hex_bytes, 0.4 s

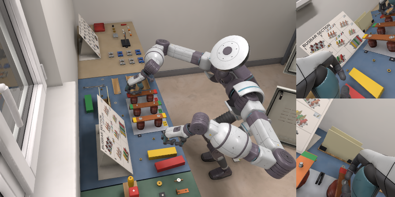R -85 1173 1379, -6 100 0, -100 -6 -3, 5, tips 24 38 133, 27 73 136, 9 55 81. L 152 1097 863, 0 100 0, 98 0 -22, 6, tips 24 -39 133, 27 -78 135, 9 -54 93. Base. Camera 1262, 1 66 75, 100 -2 0

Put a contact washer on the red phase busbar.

800800800800800800F708007D38137F7833816800800800800800800800800800F23800800800800800800800800800800800800
